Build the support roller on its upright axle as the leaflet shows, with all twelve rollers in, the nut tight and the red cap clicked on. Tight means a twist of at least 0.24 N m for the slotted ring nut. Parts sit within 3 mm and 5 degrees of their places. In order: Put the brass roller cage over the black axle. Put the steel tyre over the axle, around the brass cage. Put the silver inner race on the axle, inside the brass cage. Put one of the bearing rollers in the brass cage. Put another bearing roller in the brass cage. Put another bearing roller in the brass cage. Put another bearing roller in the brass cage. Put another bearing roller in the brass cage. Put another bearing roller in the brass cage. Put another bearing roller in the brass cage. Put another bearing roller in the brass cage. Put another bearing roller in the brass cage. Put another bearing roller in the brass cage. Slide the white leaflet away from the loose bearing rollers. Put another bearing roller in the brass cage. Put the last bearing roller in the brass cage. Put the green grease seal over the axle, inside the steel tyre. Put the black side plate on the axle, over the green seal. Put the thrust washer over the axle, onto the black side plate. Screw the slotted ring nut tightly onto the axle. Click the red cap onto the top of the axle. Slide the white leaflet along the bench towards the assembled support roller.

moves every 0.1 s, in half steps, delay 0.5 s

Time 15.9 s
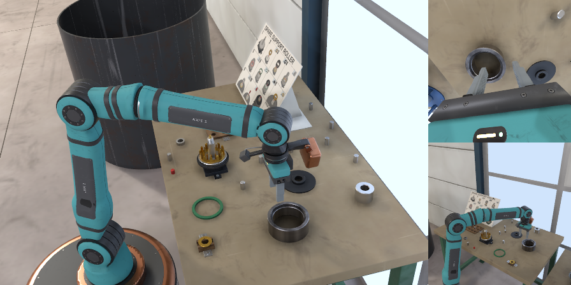C536 R525745508500600501480499598055

R498500499
hold
hold
R497510501
R498522499
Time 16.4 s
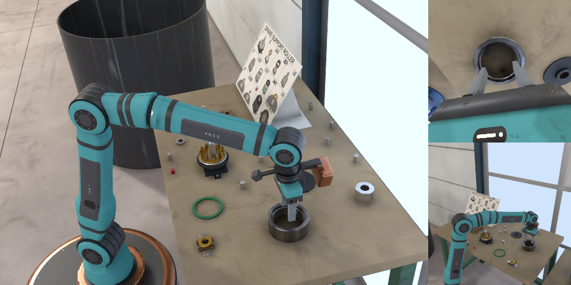C536 R531753499500600500480500598055

R498534499
R497534501
R499524502
R499514502501500498509
hold
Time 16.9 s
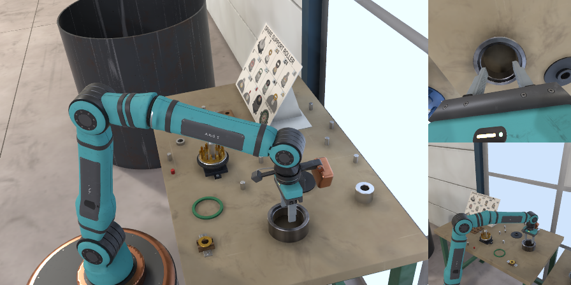C536 R531754499500600500480500598055

R497500501
hold
R497496501500500500514
R497496501
hold
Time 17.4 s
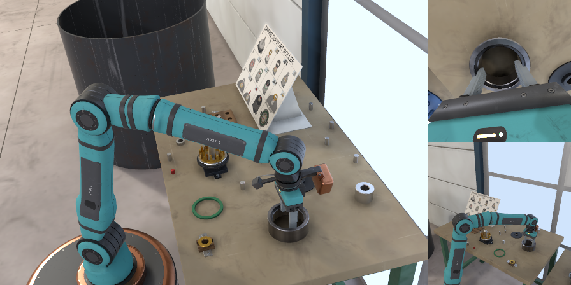C536 R531760499500600500480500598064

hold
hold
hold
hold
hold
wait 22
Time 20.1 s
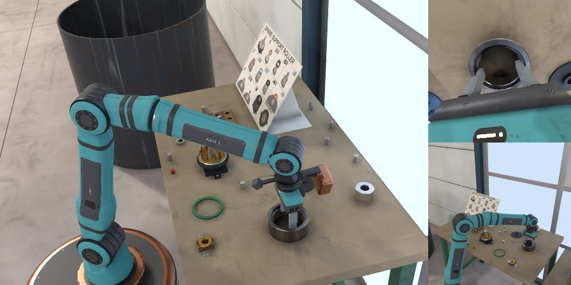C536 R531760499500600500480500598067

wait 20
R497494501
R497492501
R497486501
R494466506
R488442517
R472414539
R454396562
R440396583
R432400595
R429408603
R427414604
R424418607
R423422609
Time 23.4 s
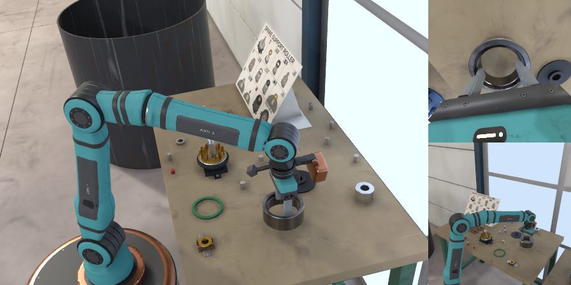C536 R527750505500600500480500598067

R422426611
R422430613
R419436614
R419440616
R416446617
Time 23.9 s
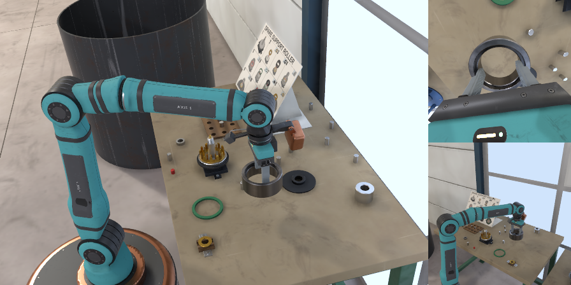C536 R513735524500600500480500598067

R416452617
R415462619
R415474619
R419498616
R424522607500498500500
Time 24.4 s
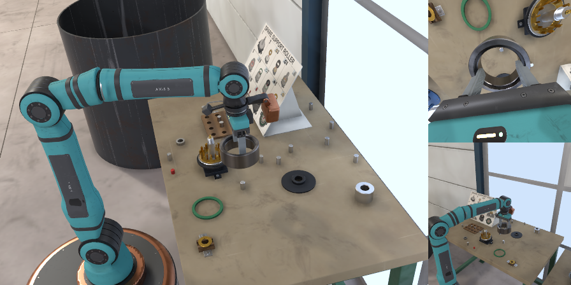C536 R498724546500600500480500598067

R440556583
R457578557
R476584532
R489574515
R494544506
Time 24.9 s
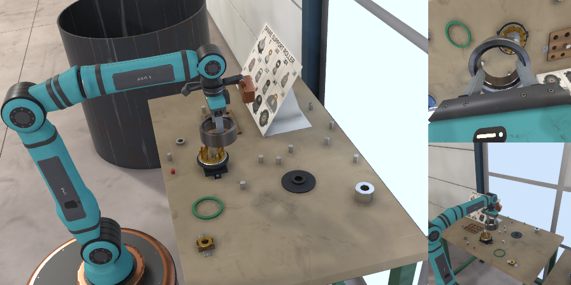C536 R482721569500600500480500598067

R496518501
hold
hold
hold
hold
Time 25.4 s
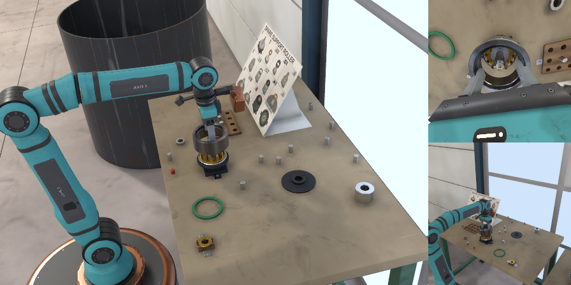C536 R475737578500600500479500598067

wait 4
R498488499
R498496499
R498506499
R498516499
R498522499
R498524499
R498524499
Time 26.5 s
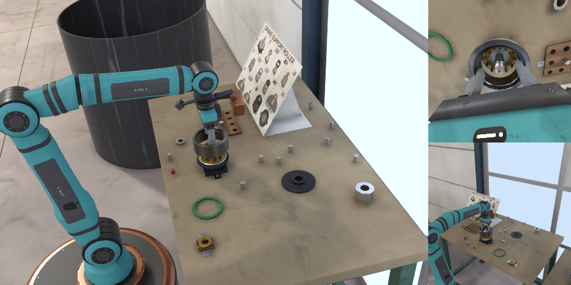C536 R475740578500600500479500598067

R498522499
R498516499
R498510499
R498504499
R498498499
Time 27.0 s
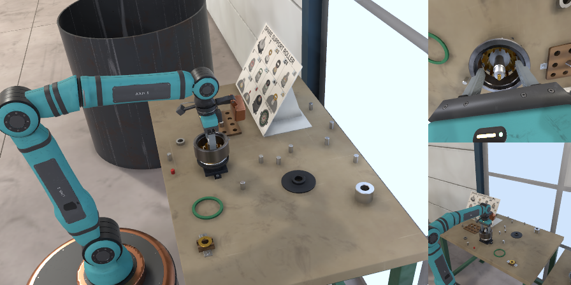C536 R475746578500600500479500598067

hold
hold
hold
R498496499500500500490
hold
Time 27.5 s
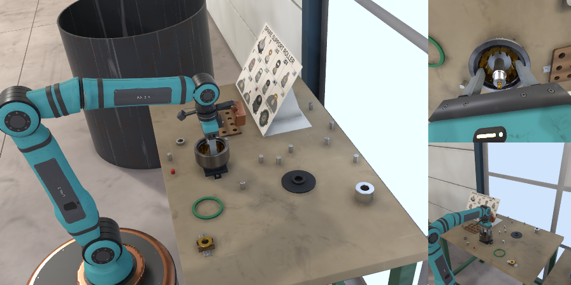C536 R475750578500600500479500598067

R498498499
hold
R498496499
R498470499
R501438498
R511404493
R528388486500500500513
R558396471
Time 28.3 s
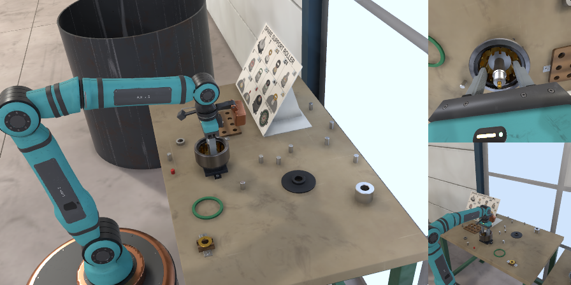C536 R475750578500600500479500598057

R587414460
R610440449
R623462442
R631480439
R633492437
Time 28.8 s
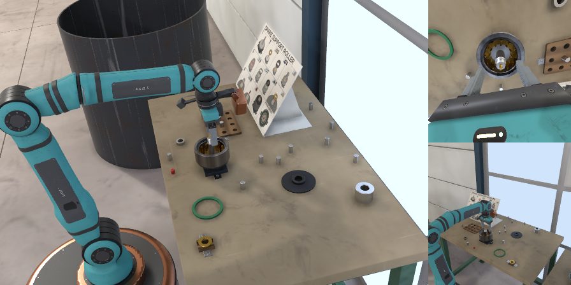C536 R478736577500600500479500598070

R634502435
R634508435
R631514437
R631518437
R631522439
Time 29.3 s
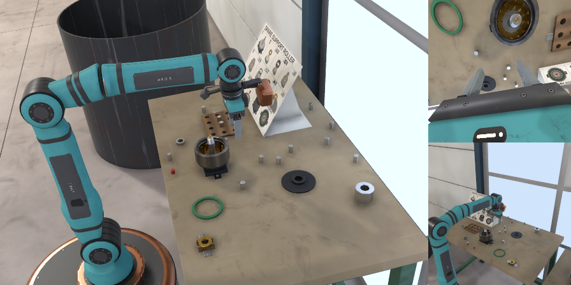C536 R500726568500600501479499598070

R631526439
R630530440
R628534440
R628536440
R628538440
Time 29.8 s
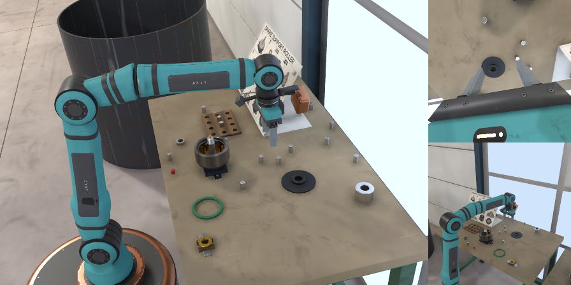C536 R526728555500600501479499598070

R628540440
R625544441
R624548440
R622552444
R618556445
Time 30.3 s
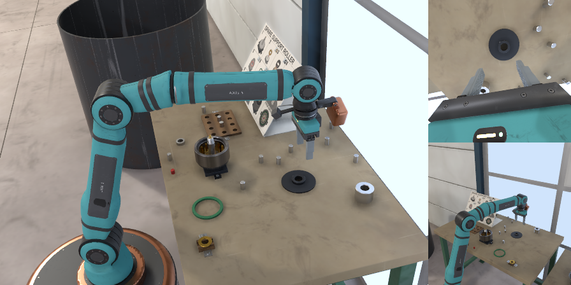C536 R552735544500600501479499598070

R612560449
R590560459
R565554471
R535538482
hold
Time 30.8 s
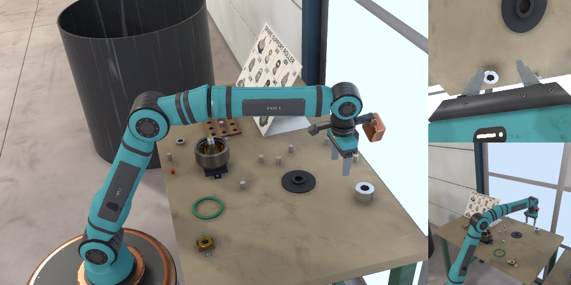C536 R576744532500600501479499598070

hold
hold
R499498502
hold
hold
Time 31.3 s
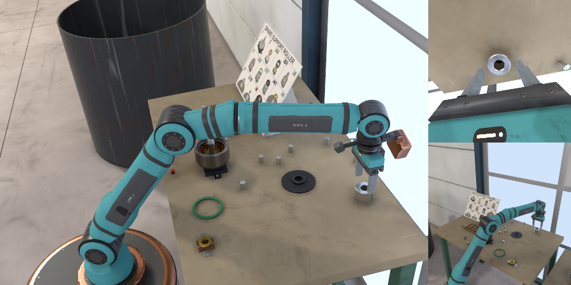C536 R592755525500600501479499598070

hold
hold
R497496503
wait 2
R497508501
R497522501
R497532501
R497532501
R497522501
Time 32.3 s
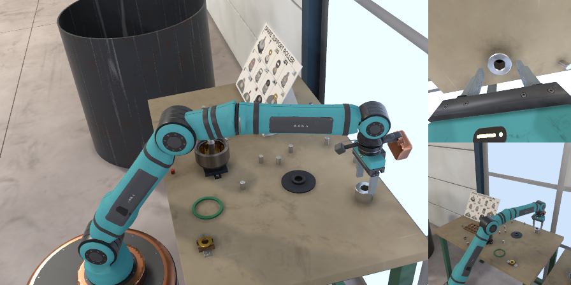C536 R592755525500600500479500598070

hold
hold
hold
R497498501498500499475
hold
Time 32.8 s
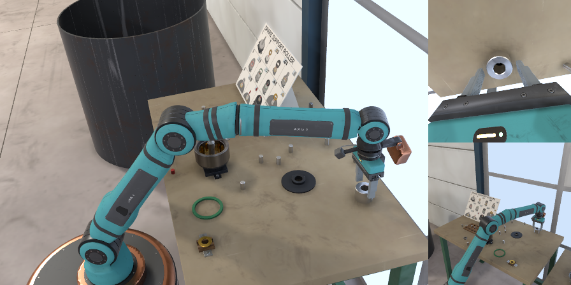C536 R592760525500600500479500598070

hold
R497496501500500500500
R495492503
R490474505
R477452511
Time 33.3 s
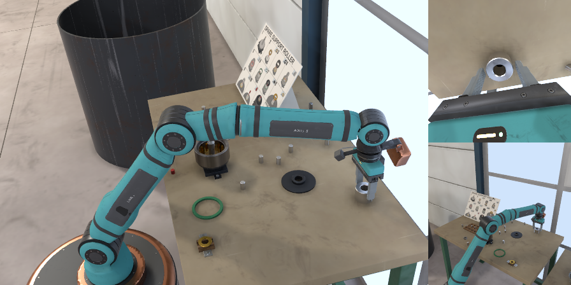C536 R592761525500600500479500598056

R447428524
R417414539
R390412551
R377418558
R370426560
R368432561
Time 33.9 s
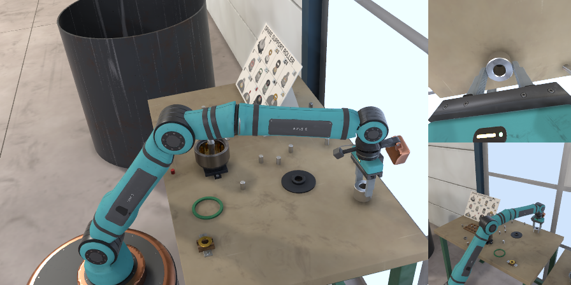C536 R590759526500600500479500598054

R365436562
R364440564
R362444563
R362446563
R361448563
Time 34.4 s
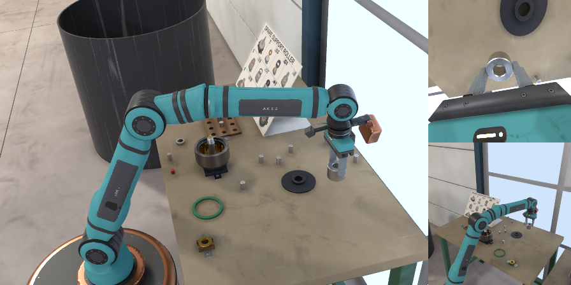C536 R570744536500600500479500598054

R360450565
R360452565
R360454565
R360458565
R360460565
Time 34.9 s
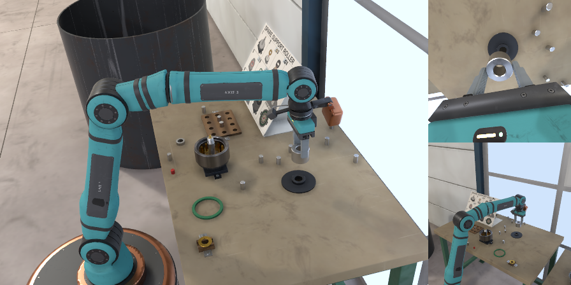C536 R543734548500600500479500598054

R360464565
R360468565
R358474564
R358482564
R365496562
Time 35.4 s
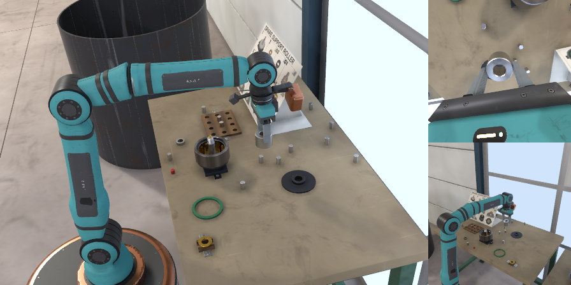C536 R516726560500600500479500598054

R378514556
R410532541
R446542524
R475534511
hold
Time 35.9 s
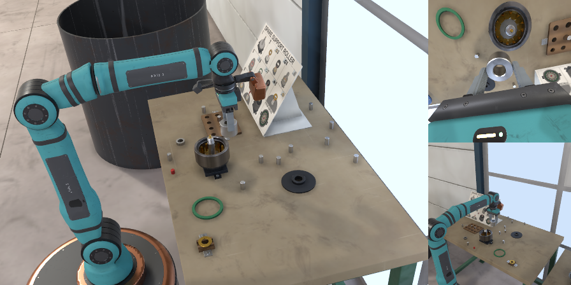C536 R489722572500600500479501598054

hold
hold
hold
hold
hold
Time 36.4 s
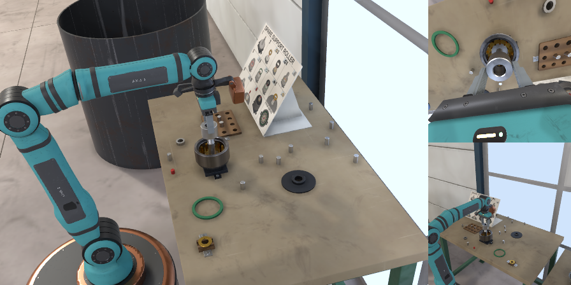C536 R475728579500600500479500598054

hold
R499496497
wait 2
R498508499
R500522500
R500532500
R498536499
R498540499
R498544499
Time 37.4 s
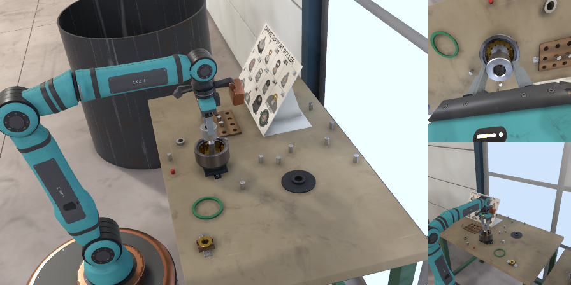C536 R475729578500600500479500598054

R498552499
R498556499
R498552499
R498542499
R498528499
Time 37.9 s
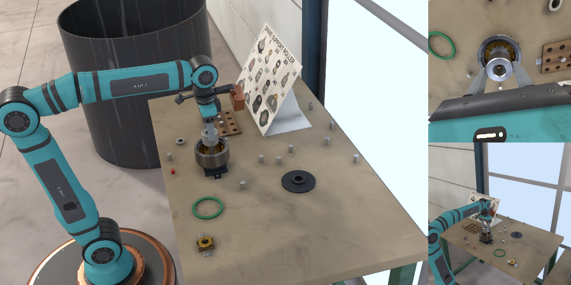C536 R475736578500600500479500598054

R498516499
R498506499
hold
hold
hold
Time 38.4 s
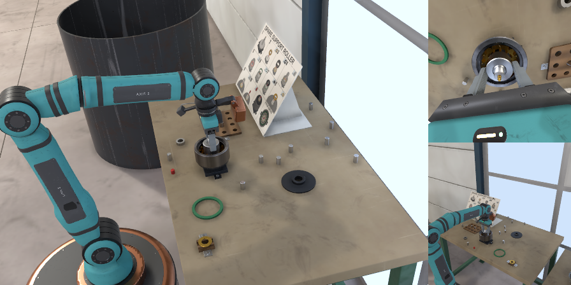C536 R475747578500600500479500598054

R498500499500500500510
R498500499500500500509
hold
hold
R500486500
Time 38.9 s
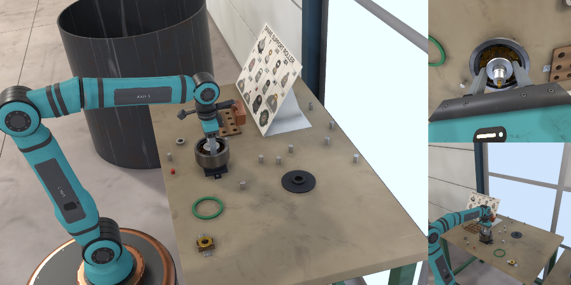C536 R475749578500600500479500598054

R500462500
R517446499
R542446500
R578466501
R608492500
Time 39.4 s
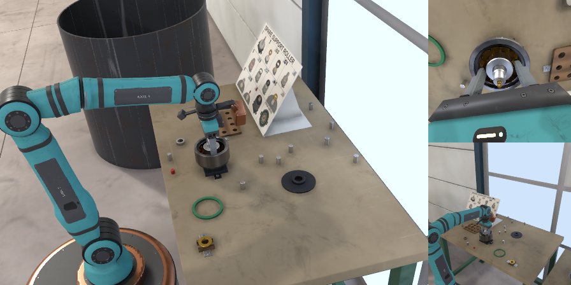C536 R475749578500600500479500598063

R626516501
R633536499
R632552498
R625562500
R606566500501500498467
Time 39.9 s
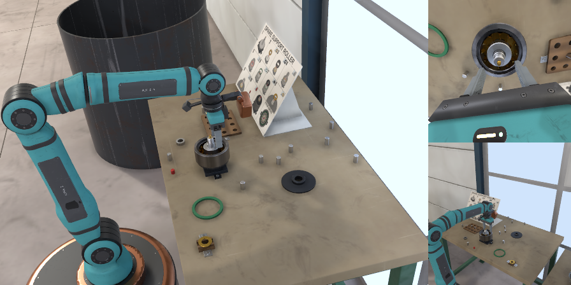C536 R483742578500600500479500598063

R580564500
R551550498
hold
hold
hold
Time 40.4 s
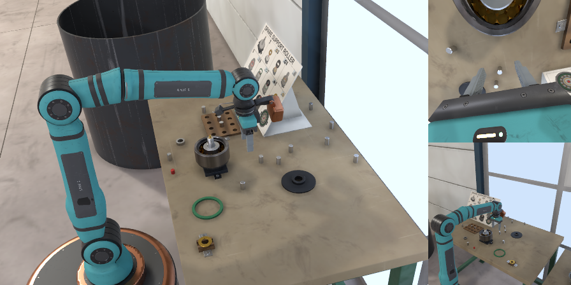C536 R508750579499600500479500598062

hold
hold
hold
R498508499
R498518499
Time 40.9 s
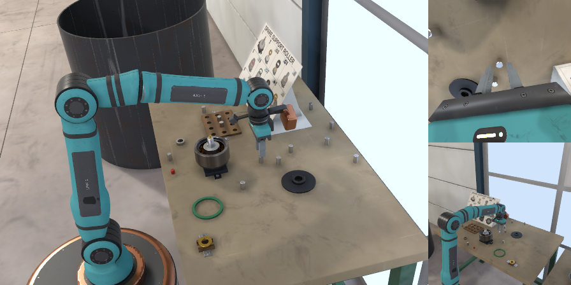C536 R517758579500600500479500598030

R498526499
R498526499
R498518499
R498510499
R498504499
hold
R498500499500500500469
hold
